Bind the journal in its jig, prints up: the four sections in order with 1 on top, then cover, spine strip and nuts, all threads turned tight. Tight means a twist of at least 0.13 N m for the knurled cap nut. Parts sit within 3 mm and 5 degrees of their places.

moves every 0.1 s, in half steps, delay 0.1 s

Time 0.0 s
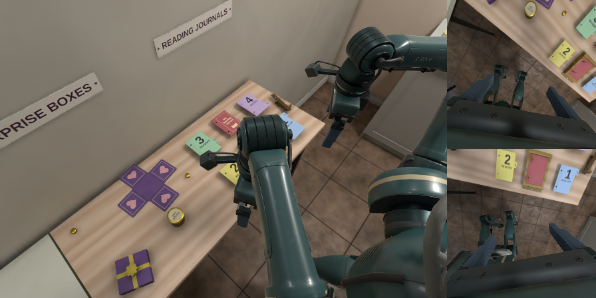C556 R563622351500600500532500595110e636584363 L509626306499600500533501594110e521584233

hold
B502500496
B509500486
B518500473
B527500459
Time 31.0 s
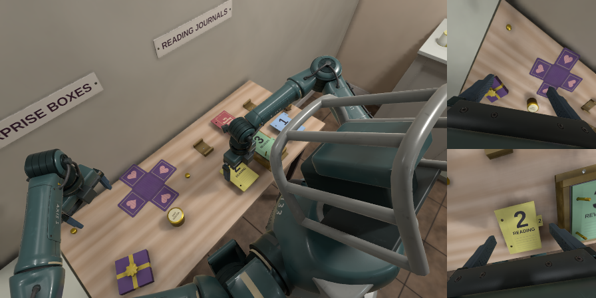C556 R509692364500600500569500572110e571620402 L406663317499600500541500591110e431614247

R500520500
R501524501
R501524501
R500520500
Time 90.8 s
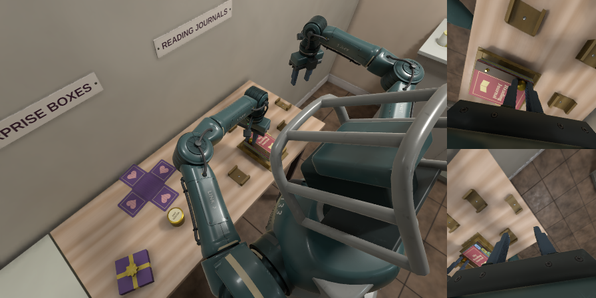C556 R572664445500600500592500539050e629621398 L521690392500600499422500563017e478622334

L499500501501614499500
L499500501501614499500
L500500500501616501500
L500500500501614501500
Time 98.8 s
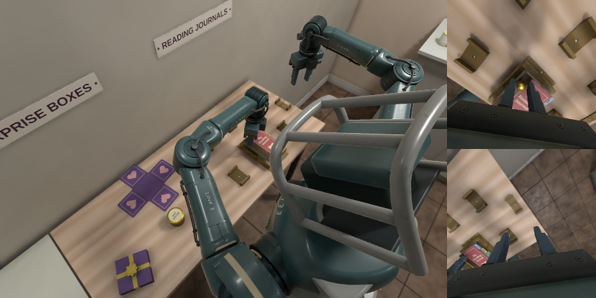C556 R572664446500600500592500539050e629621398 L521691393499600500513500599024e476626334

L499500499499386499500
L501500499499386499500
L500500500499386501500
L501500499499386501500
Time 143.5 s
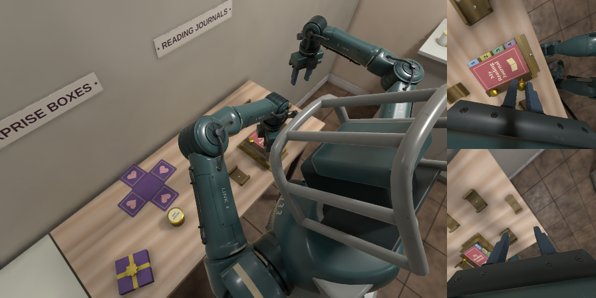C556 R572664445500600500592500539050e629621398 L534686380501600500511500401017e486603329

L500518500
L500514500
L500512500
hold
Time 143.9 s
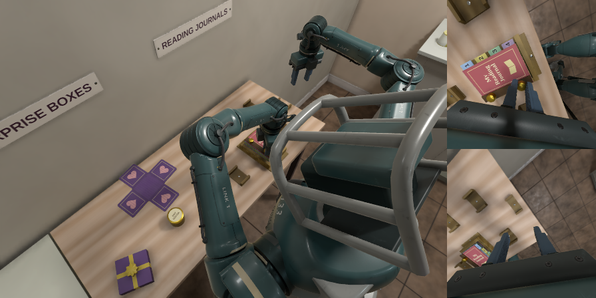C556 R572664445500600500592500539050e629621398 L534690380501600500511500401017e486605330

hold
L500504500500544500500
L499504499501590499500
L499504499501612499500
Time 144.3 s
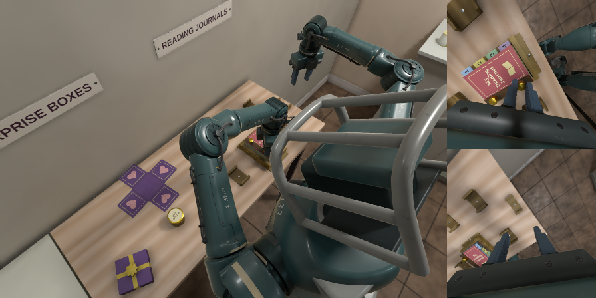C556 R572664445500600500592500539050e629621398 L534690380501600500490500400017e486606331

L497504500501616501500
L499504501501614501500
L499504501500614500500
L499504501501614499500
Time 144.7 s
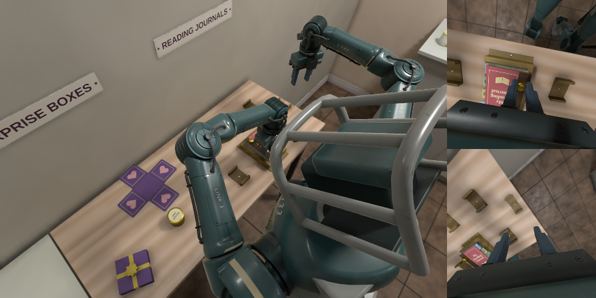C556 R572664445500600500592500539050e629621398 L534690380500600499421500439017e482611332

L499504501501614499500
L499504501501614499500e492518503
L499504501500616500500
L499502501501614499500
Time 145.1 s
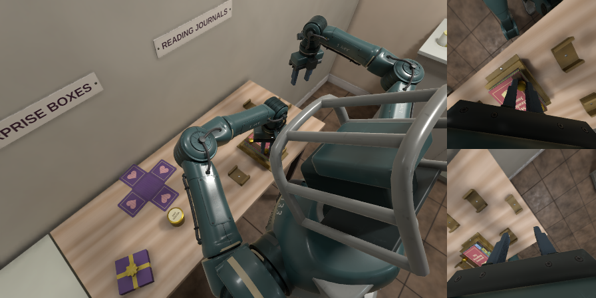C556 R572663445500600500592500539050e629621398 L534690380500600499401500517017e480616333

L499502501501614499500
L499502501501614499500
L499502501500616500500
L499502501500616500500
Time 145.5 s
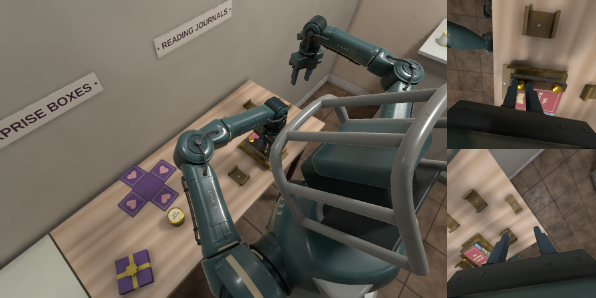C556 R572664445500600500592500539050e629621398 L534690380499600499446500584017e478620333

L499502501500614500500
L497502500501614499500
L497502500501614499500
L499502501500614500500
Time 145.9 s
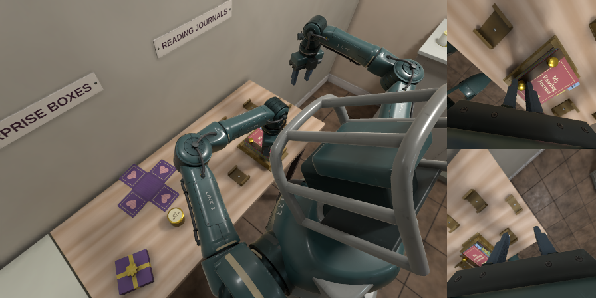C556 R572664445500600500592500539050e629621398 L534690380499600500525500597017e477623334

L499502501501614501500e497508500
L499502501500614500500
L497502500500614500500
L497502500500612500500
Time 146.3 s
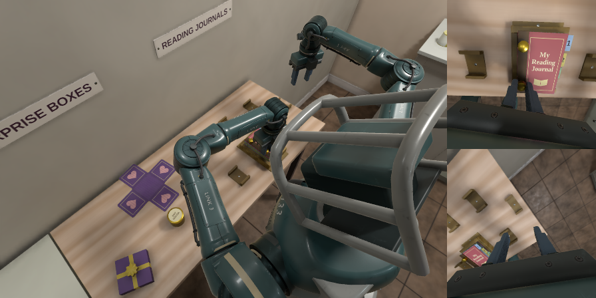C556 R572664445500600500592500539050e629621398 L534690380499600500588500547017e476626334

L497502500503612500500
L497500500503612500500
L497500500500606500500
L499500501499568501500
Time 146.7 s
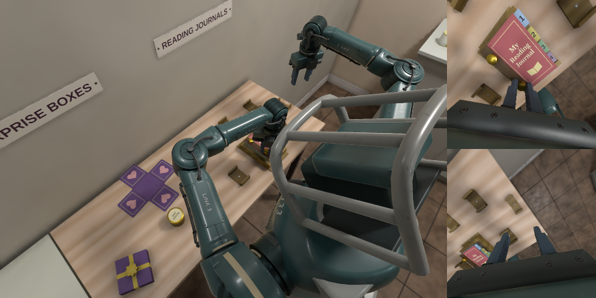C556 R572664445500600500592500539050e629621398 L534690380501600502595500468017e475628334

hold
L497500500500504500500
hold
hold
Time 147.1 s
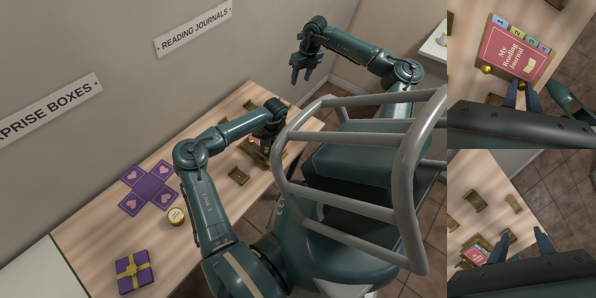C556 R572664445500600500592500539050e629621398 L534690380500600501586500449017e475629334

L499500501500452500510
L499500501499406501508
L497500500499386501500e506482500
L500500500499384501500
